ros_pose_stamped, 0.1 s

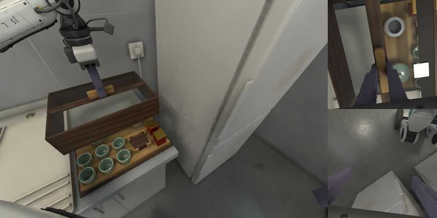R 270 -320 1001, 0 0 -100, 0 100 0, 128. L 462 330 1001, 1 1 -100, -71 -71 -1, 18. Base. Camera 150 20 1273, 70 17 -69, 23 -97 0
right_pose: {position: {x: 0.2703, y: -0.3195, z: 1.0007}, orientation: {x: -0.001, y: -1.000, z: 0.000, w: 0.000}}
right_gripper: {position: 0.1280}
left_pose: {position: {x: 0.4623, y: 0.3297, z: 1.0006}, orientation: {x: -0.924, y: 0.381, z: -0.003, w: 0.004}}
left_gripper: {position: 0.0178}
base: {forward: 0.0000, left: 0.0000, turn_left: 0.000}

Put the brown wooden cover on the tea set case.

right_pose: {position: {x: 0.2699, y: -0.3197, z: 1.0001}, orientation: {x: -0.001, y: -1.000, z: 0.000, w: -0.001}}
left_pose: {position: {x: 0.4312, y: 0.2969, z: 1.0025}, orientation: {x: -0.923, y: 0.384, z: -0.001, w: 0.000}}
left_gripper: {position: 0.0001}
